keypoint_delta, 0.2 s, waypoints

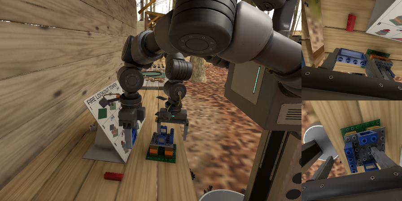R 96 387 621, 0 100 0, -98 0 17, 99. L -61 314 487, 0 100 0, 15 0 99, 63. Base. Camera 1237, 0 34 94, 100 -1 0

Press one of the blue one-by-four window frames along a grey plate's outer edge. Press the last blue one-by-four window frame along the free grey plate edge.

R500500500511500498490500502 L500500500498500490502500510 B500500500
